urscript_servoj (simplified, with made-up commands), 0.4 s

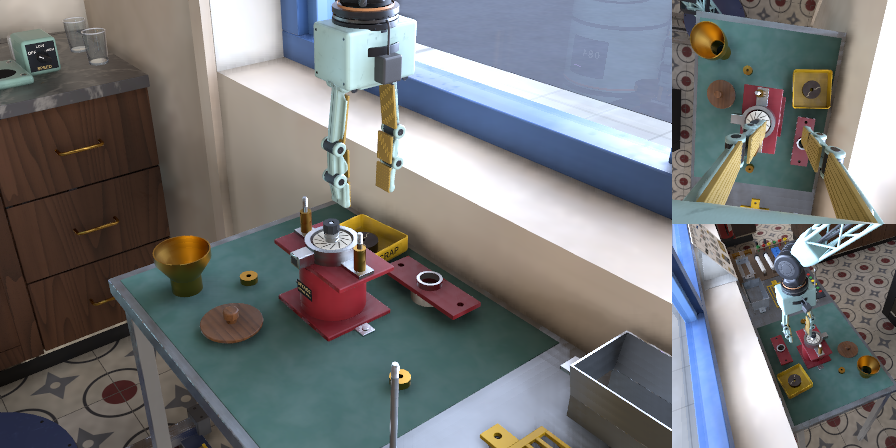R joints 43 42 88 0 51 46, 652 -579 198, -1 1 -100, 100 1 -1, 71. Torso joints 163. Base. Camera 67 -1357 677, 49 72 -49, 82 -57 -2
servoj([0.7483, 0.7269, 1.5437, -0.0031, 0.8828, 0.8112])
rq_move(152)
set_torso([0.163])
set_base([0.000, 0.000, 0.0000])

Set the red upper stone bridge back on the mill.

servoj([0.7529, 0.8997, 1.3284, -0.0042, 0.9096, 0.8071])
set_base([0.000, 0.000, 0.0002])
